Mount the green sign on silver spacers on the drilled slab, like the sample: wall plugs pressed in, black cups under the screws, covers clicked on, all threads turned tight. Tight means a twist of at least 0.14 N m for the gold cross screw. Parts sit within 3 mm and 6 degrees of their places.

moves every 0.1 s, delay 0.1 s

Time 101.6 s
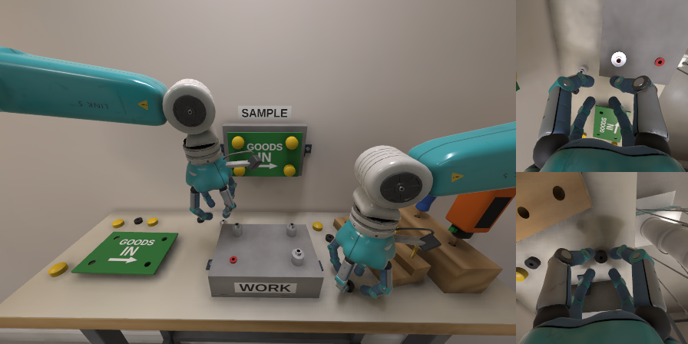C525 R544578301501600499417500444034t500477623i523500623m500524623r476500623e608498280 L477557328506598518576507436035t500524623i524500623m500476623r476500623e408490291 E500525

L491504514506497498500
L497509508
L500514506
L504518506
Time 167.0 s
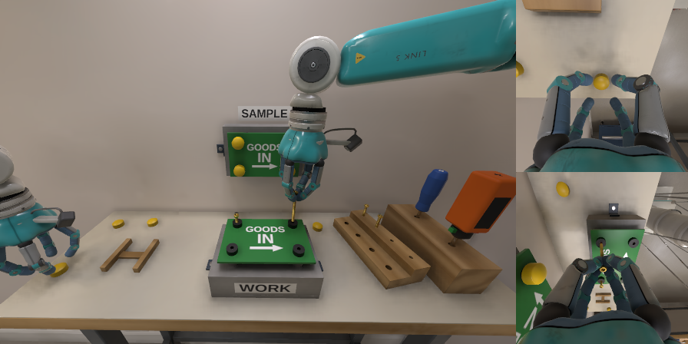C525 R519546321495600496429494430000t500495624i506500623m500508624r494500623e586481293 L393577310500600500570500429040t500527623i527500623m500473623r473500623e363485257 E500525

R499504499i488503493r512503493
R500504499i488503493r512503493
R500504499i488503493r512503493
R500505499i488503493r512503493
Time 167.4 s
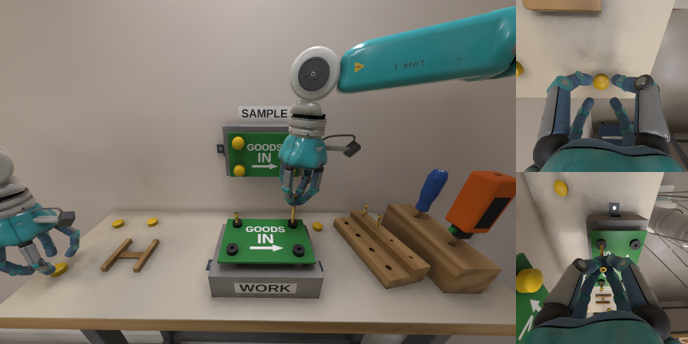C525 R519548322495600496429493430000t500495624i506500623m500508624r494500623e586483293 L393577310500600500570500429040t500527623i527500623m500473623r473500623e363485257 E500525

R500505499i488503493r512503493
R500504499i488503493r512503493
R500504499i488503493r512503493
R500504499i488503493r512503493
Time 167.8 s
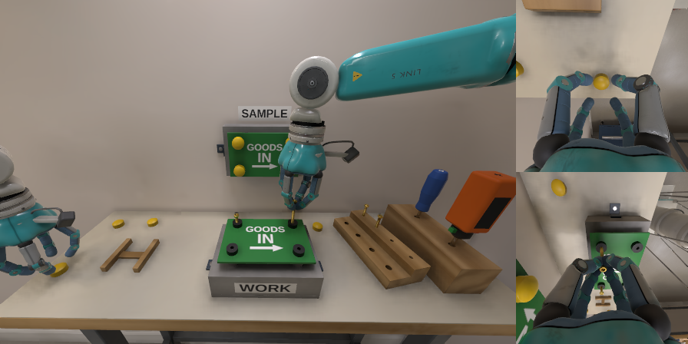C525 R519551321495600496429493430000t500495624i506500623m500508624r494500623e586484292 L393577310500600500570500429040t500527623i527500623m500473623r473500623e363485257 E500525

R500504499i488503493r512503493
R500504499i488503493m500481488r512503493
R500503500i488503493r512503493
R499502502i488503493r512503493
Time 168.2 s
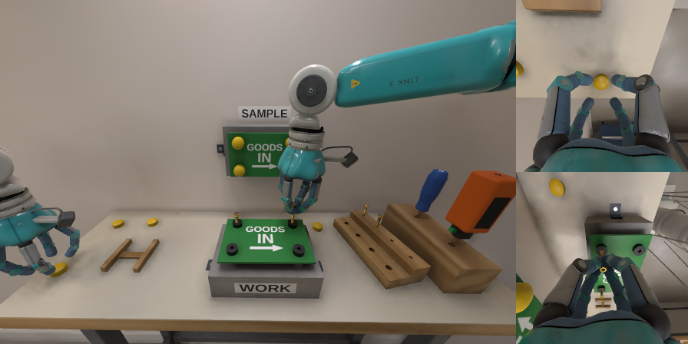C525 R519553321495600496429493430000t500495624i506500623m500508624r494500623e586486292 L393577310500600500570500429040t500527623i527500623m500473623r473500623e363485257 E500525

R498501503i488503493r512503493
R497500499i488503493r512503493
R497499496i488503493r512503493
R499499495i488503493r512503493
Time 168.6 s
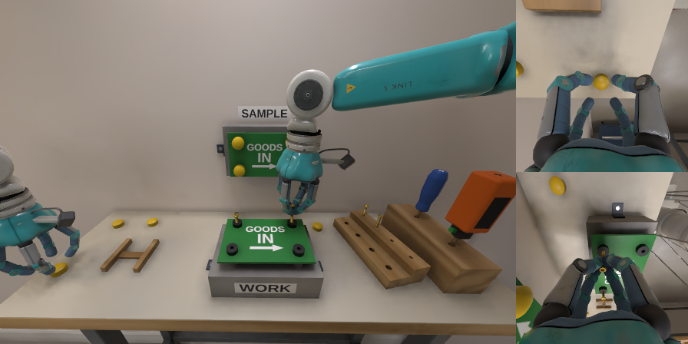C525 R518555322495600495429493430000t500495624i506500623m500508624r494500623e584486292 L393577310500600500570500429040t500527623i527500623m500473623r473500623e363485257 E500525

R502499494i488503493r512503493
R504499495i488503493r512503493
R505499498i488503493r512503493
R505499501i488503493r512503493
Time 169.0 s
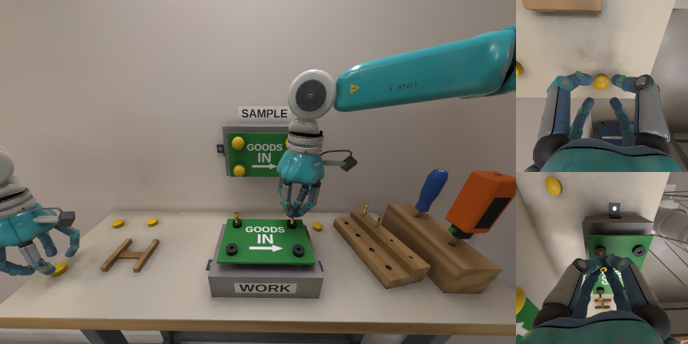C525 R518555320495600496428493430000t500495624i506500623m500508624r494500623e586486292 L393577310500600500570500429040t500527623i527500623m500473623r473500623e363485257 E500525

R503499503i488503493r512503493
R501499504i488503493r512503493
R499499503t500508496i488503493r512503493
R498499500i488503493r512503493
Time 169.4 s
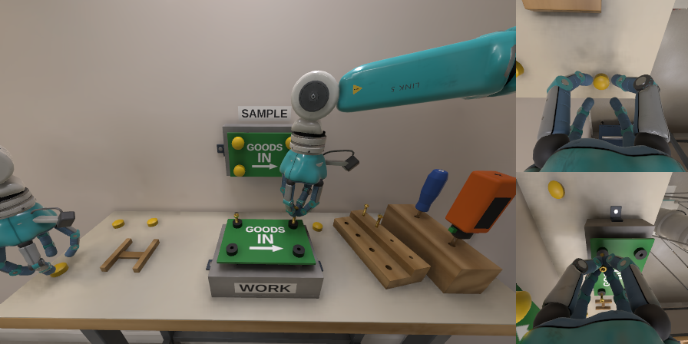C525 R520555322495600496429493430000t500495624i506500623m500508624r494500623e586486292 L393577310500600500570500429040t500527623i527500623m500473623r473500623e363485257 E500525

R497499497i488503493r512503493
R498501497i488504493r512504493
R499503498i488504493r512504493
R500505499i488504493r512504493
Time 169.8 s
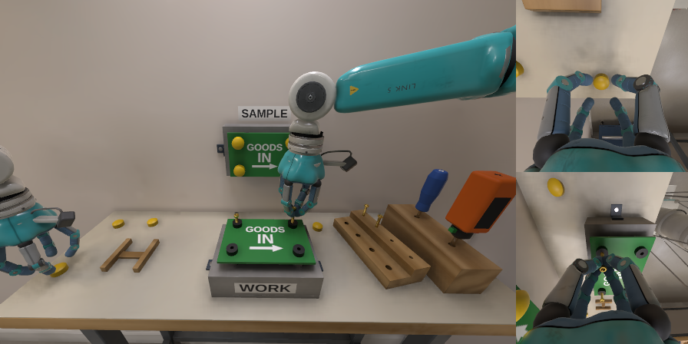C525 R519555322495600496429493430000t500495624i506500623m500508624r494500623e585487292 L393577310500600500570500429040t500527623i527500623m500473623r473500623e363485257 E500525

R500505499i488504493r511504493
R500504499i488504493r511504493
R500504499i488504493r511504493
R500504500i488504493r511504493
